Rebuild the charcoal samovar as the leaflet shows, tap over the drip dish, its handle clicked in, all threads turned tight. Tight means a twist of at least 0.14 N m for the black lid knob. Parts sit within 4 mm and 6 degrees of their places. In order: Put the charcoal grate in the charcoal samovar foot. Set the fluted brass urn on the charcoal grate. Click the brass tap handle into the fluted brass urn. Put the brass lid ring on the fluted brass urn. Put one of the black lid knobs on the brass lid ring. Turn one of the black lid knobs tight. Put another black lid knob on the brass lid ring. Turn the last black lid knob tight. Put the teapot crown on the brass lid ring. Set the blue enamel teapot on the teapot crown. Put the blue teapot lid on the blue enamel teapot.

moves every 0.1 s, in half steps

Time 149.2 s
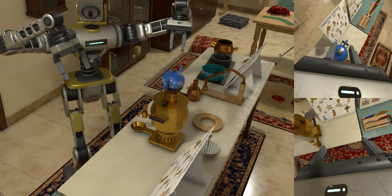C532 R442647529542587475448501415110e363637569 L541635576490571430401500514039e558636673

L499422496
L496442499498502500500
L498468500
hold
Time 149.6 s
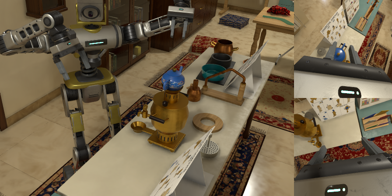C532 R442647529542587475448501415110e363637569 L540622575489570430401500516039e554630668

hold
hold
hold
hold
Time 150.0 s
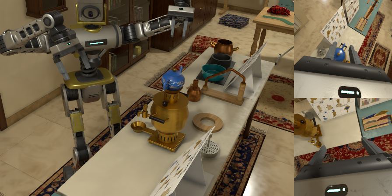C532 R442647529542587475448501415110e363637569 L540622575489570430401500516039e554630668

hold
hold
hold
hold
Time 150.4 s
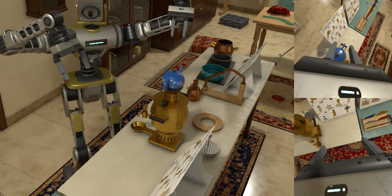C532 R442647529542587475448501415110e363637569 L540622575489570430401500516039e554630668

done
